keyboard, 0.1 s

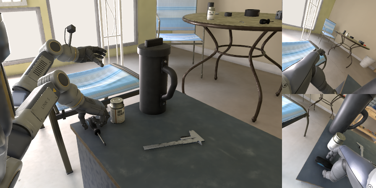R -177 449 707, -8 98 15, 87 0 48, 39, tips 15 20 124, 24 74 125, 6 74 125, -10 40 66, -22 39 60. L -154 282 966, 89 45 9, 7 6 -100, 96, tips 15 37 106, 21 -130 107, 4 -130 108, -13 -131 105, -30 -122 86. Camera 467, 0 42 91, 100 0 0

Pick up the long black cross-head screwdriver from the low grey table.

R> x2 thumb 0 3 0 index 0 -2 0 middle 0 -3 0
